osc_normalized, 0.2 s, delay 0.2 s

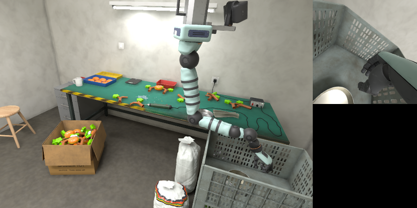R 415 -333 782, 0 0 -100, 78 -63 0, 26, tips 15 26 124, 22 67 125, 5 67 125, -11 40 66, -27 38 59. Base. Camera -349 -986 1544, 15 89 -44, 99 -14 5

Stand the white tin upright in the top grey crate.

[-0.020, 0.015, 0.272, -0.087, -0.105, -0.001, 0.46, 0.000, 0.000, 0.000, 0.000, 0.000, 0.000, 0.000, 0.000, 0.000, 0.000, 0.000, 0.000, 0.000, 0.000, 0.000, 0.000, 0.000, 0.000]
